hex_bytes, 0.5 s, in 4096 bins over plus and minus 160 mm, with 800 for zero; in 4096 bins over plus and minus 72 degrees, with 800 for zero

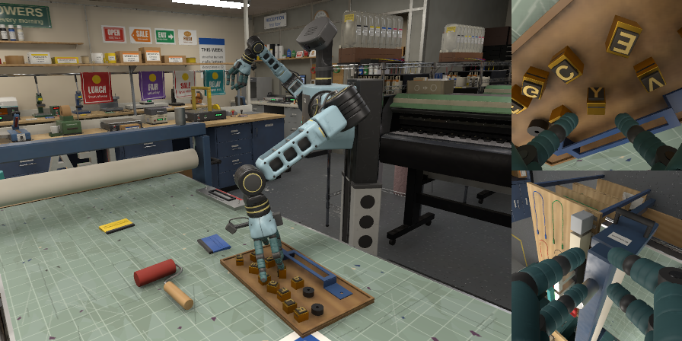R -113 59 1841, -52 82 24, 63 56 -53, 18, tips 19 -17 131, 19 17 131, -19 17 131, -19 -17 131. L 33 461 834, 24 97 -1, 6 0 100, 112, tips 19 92 115, 19 -92 115, -19 -25 131, -19 25 131. Base. Camera 514, -1 26 97, 100 3 0

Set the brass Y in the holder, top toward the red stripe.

7FC8017FF800800800D678008008008008008008008008008008008008427FB911800800800000800800800800800800800800800800800800800800800
